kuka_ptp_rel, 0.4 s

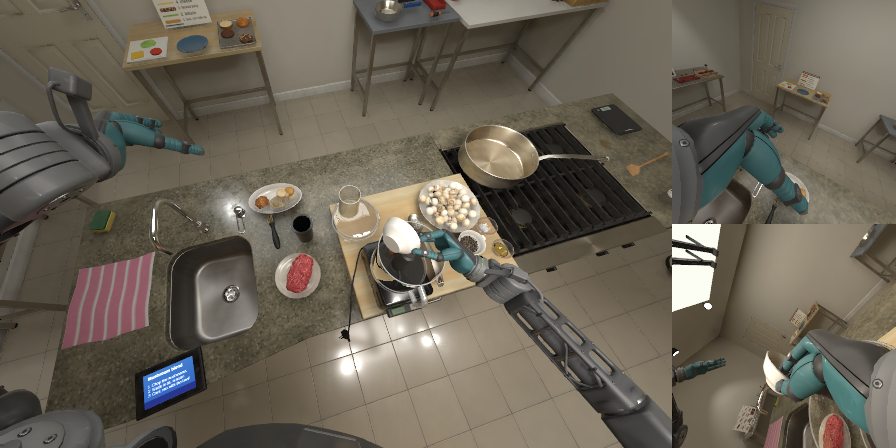R joints 5 62 -33 109 -16 40 161, 418 -149 1343, -29 95 7, 95 30 -5, 0, tips 15 40 123, 21 54 126, 3 51 125, -12 57 121. L joints 37 82 -13 140 53 -94 128, 473 344 1552, 62 -31 -72, -39 -92 5, 96, tips 15 12 123, 21 -106 124, 4 -106 125, -13 -107 122. Torso joints 709. Base. Camera 219 10 1850, 41 7 -91, 17 -99 0

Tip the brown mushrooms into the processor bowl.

R: PTP_REL {A1 1.41, A2 0.32, A3 -2.14, A4 -1.01, A5 3.45, A6 0.88, A7 -0.03}
L: PTP_REL {A1 -0.24, A2 0.21, A3 0.05, A4 0.05, A5 -0.02, A6 0.23, A7 0.13}
SET_torso({t1 0.8})
